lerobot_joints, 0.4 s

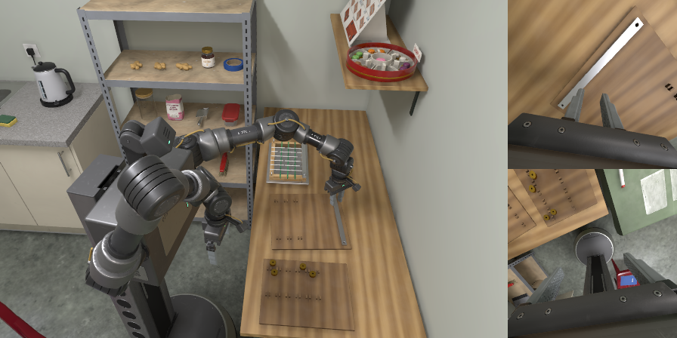R joints 154 2 -115 134 -29 32 -134, 289 -41 332, 0 0 -100, 0 -100 0, 110. L joints 98 38 -125 57 -65 22 -114, 628 470 102, 4 -2 -100, -72 -70 -1, 30. Torso joints 741. Base. Camera 577 -700 1268, -20 73 -66, 97 25 -1
{"right_j1.pos": 154.1, "right_j2.pos": 2.0, "right_j3.pos": -115.0, "right_j4.pos": 134.4, "right_j5.pos": -28.9, "right_j6.pos": 32.3, "right_j7.pos": -134.0, "right_grip.pos": 100, "left_j1.pos": 98.1, "left_j2.pos": 37.6, "left_j3.pos": -124.8, "left_j4.pos": 56.6, "left_j5.pos": -65.3, "left_j6.pos": 21.8, "left_j7.pos": -113.7, "left_grip.pos": 28, "t1.pos": 740.5, "forward.pos": 0.0, "left.pos": 0.0, "turn_left.pos": 0.0}

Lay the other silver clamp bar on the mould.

{"right_j1.pos": 154.1, "right_j2.pos": 2.0, "right_j3.pos": -115.0, "right_j4.pos": 134.3, "right_j5.pos": -28.9, "right_j6.pos": 32.3, "right_j7.pos": -134.0, "right_grip.pos": 100, "left_j1.pos": 96.0, "left_j2.pos": 29.2, "left_j3.pos": -126.5, "left_j4.pos": 48.2, "left_j5.pos": -66.7, "left_j6.pos": 26.2, "left_j7.pos": -131.2, "left_grip.pos": 28, "t1.pos": 739.6, "forward.pos": 0.1, "left.pos": 0.0, "turn_left.pos": 0.0}
